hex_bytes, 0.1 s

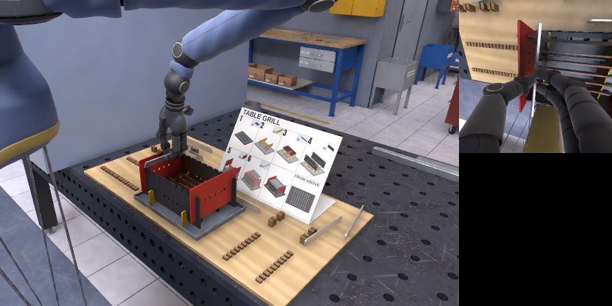R -195 537 1103, -16 97 17, 71 23 -66, 0, tips 0 -12 176, 15 10 178, -15 10 178. Base. Camera 725, 1 44 90, 100 -2 0

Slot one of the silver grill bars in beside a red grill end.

7F8805812800800800FF4800800800800800800800800800800800800
